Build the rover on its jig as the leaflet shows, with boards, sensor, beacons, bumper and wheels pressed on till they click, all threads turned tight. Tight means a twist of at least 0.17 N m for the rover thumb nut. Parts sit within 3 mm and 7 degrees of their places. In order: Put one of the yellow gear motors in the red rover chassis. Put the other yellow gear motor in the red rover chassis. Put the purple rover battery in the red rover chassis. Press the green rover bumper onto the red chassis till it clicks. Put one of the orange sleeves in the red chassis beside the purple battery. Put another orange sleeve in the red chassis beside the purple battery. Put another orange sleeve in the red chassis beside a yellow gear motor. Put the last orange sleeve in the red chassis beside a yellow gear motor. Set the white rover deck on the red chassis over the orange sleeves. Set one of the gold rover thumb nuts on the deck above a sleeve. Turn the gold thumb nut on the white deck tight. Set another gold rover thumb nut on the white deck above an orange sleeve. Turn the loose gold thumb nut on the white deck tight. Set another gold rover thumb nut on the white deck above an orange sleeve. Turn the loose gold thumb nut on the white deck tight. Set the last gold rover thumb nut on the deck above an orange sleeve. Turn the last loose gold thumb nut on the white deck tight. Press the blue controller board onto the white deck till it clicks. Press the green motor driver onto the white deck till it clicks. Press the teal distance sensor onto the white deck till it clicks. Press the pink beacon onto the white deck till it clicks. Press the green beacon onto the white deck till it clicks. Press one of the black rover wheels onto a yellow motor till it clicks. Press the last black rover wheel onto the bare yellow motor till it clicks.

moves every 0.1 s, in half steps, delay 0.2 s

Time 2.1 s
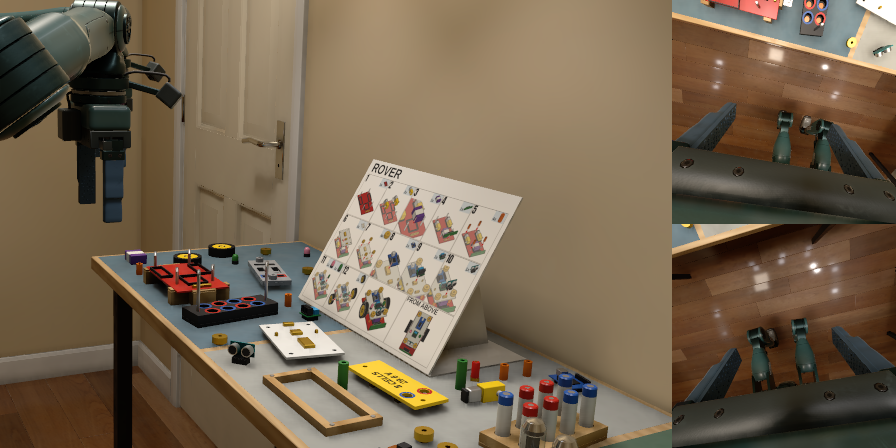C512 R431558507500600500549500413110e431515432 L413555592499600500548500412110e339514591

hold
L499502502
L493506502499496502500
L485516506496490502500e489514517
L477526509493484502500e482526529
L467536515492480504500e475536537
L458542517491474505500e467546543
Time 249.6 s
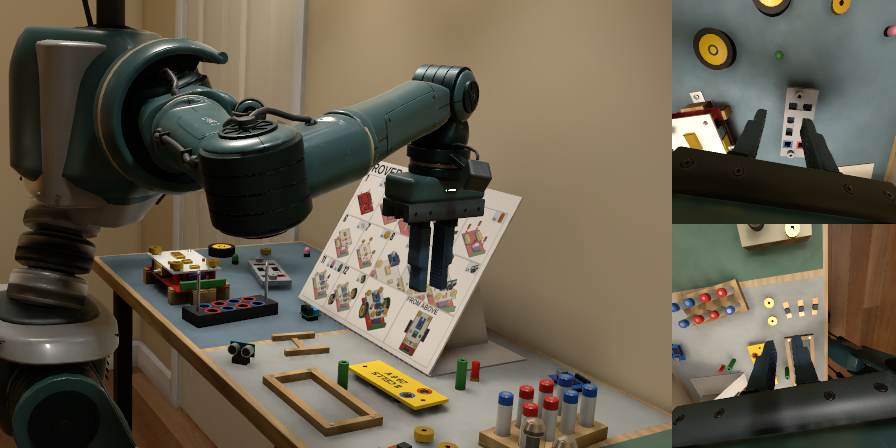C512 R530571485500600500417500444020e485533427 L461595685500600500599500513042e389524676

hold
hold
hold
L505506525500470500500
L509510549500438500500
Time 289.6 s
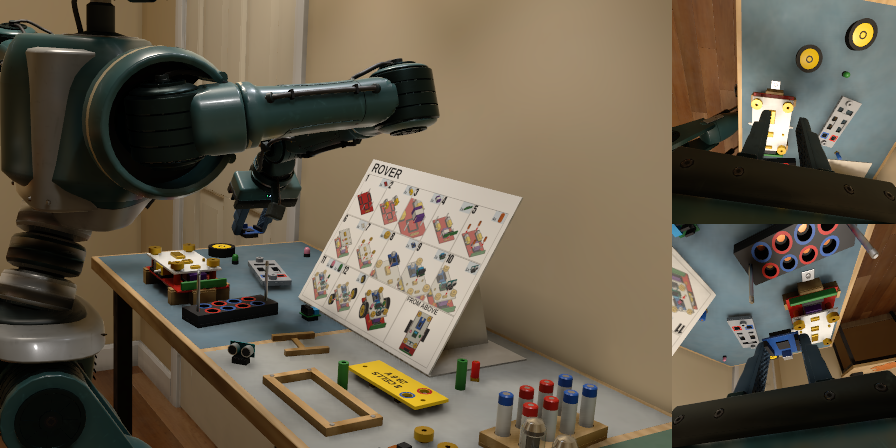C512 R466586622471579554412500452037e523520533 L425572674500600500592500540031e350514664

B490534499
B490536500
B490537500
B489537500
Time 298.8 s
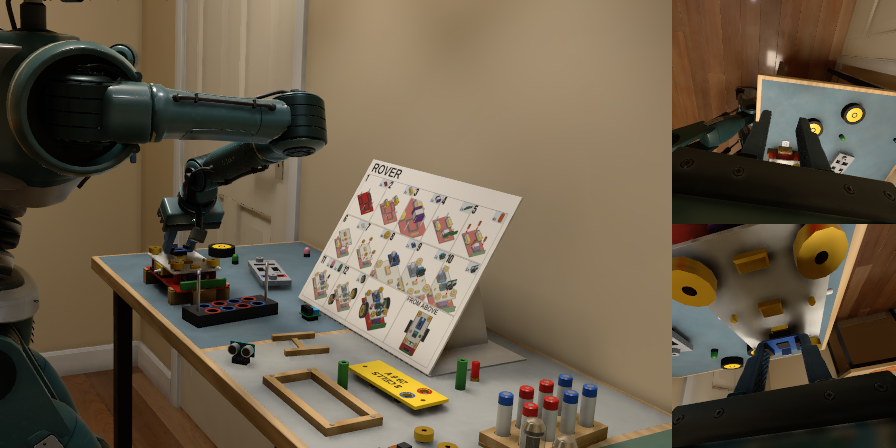C512 R430605656468578554414499450037e489534570 L392572708500600500592500539031e317514698

hold
R508508493
R508508493
R506508492
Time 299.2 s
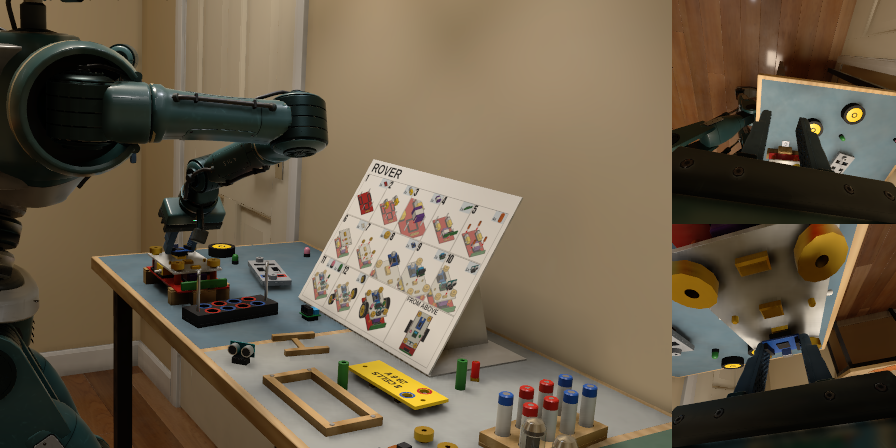C512 R431605655468578554414499450037e489534569 L392572708500600500592500539031e317514698

R504510495
hold
R503508497
hold
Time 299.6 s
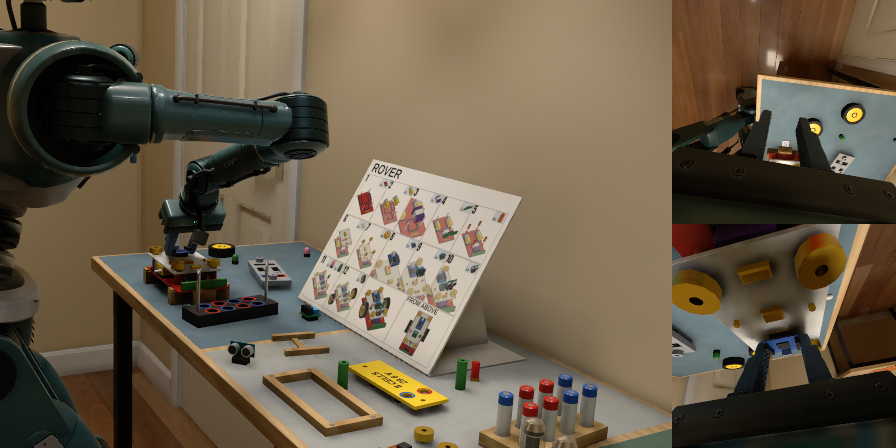C512 R431605654468578554413499450037e490534568 L392572708500600500592500539031e317514698

R503510497
hold
R501510498
R503510500498500499500
R501508498
R503508500498500499500
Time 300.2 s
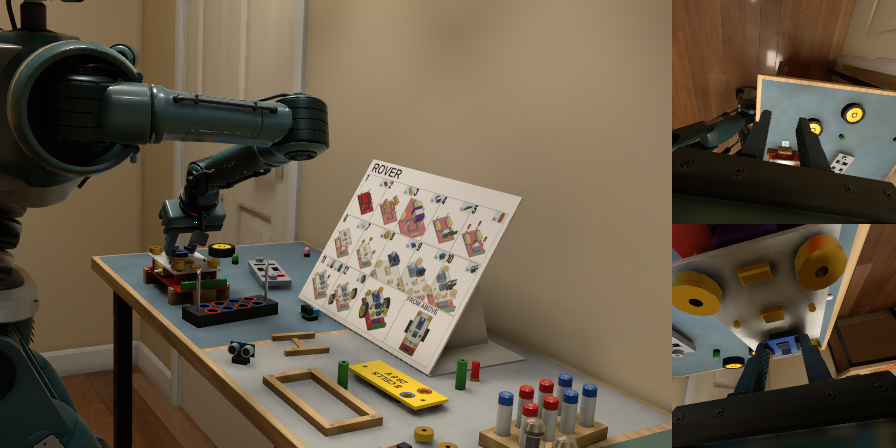C512 R431605654468577555413499450037e490535568 L392572708500600500592500539031e317514698

hold
hold
R501508498
hold
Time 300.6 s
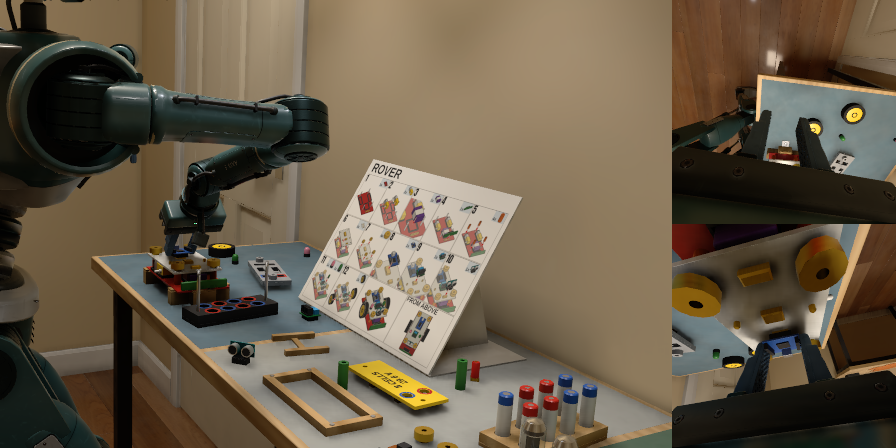C512 R431606654467577555414499450037e490535567 L392572708500600500592500539031e317514698

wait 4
R500508497
R498508499
R497508500
hold
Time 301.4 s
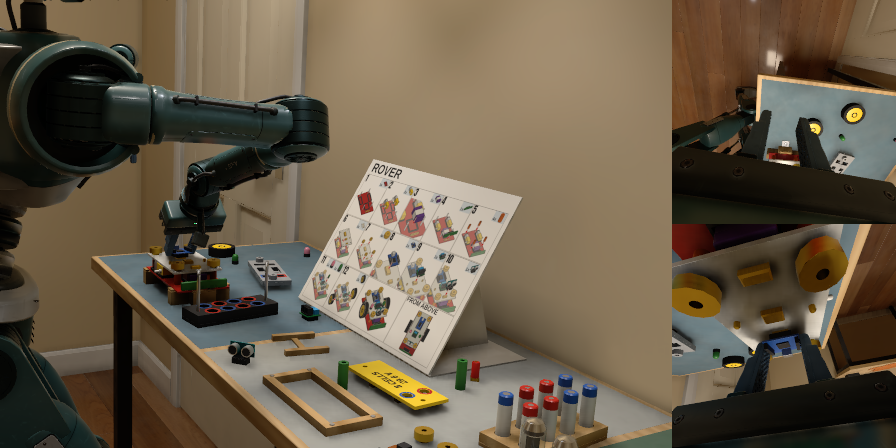C512 R431606654467576556413500450037e490536567 L392572708500600500592500539031e317514698

R499508502
R499508504
hold
R502508501
R506508499
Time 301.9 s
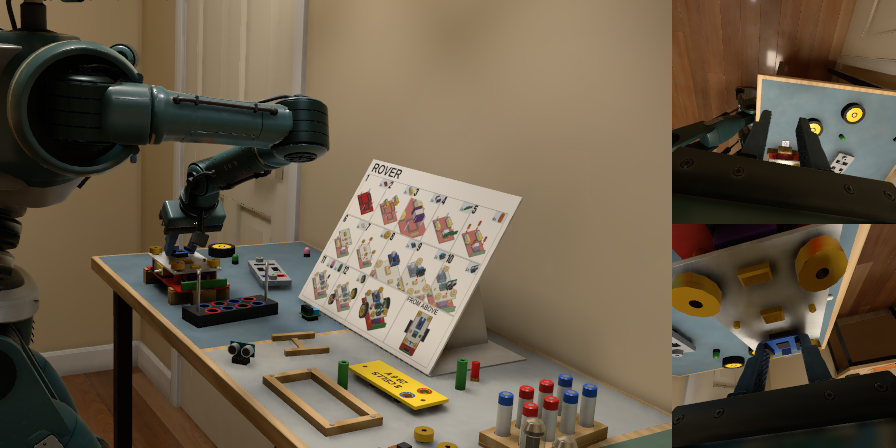C512 R431606655467577555413499450037e490536568 L392572708500600500592500539031e317514698

hold
R504508498
R503508497
hold
